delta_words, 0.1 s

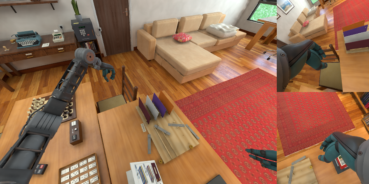R 525 550 109, -42 77 48, 75 59 -29, 22, tips 15 29 124, 23 66 126, 6 65 126, -10 40 66. L -196 474 540, -4 100 -8, -63 -8 -77, 20, tips 15 -30 125, 24 -64 125, 6 -65 125, -10 -40 66. Base. Camera 818, 0 75 66, 100 0 0

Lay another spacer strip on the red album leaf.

R right 21 down 20 away 38 tipnear 2 ccw 9 tipright 4 open 1t500500500i500500500m500500500r500500500 L right 0t500500500i501500500m500500500r500500500 B500500500
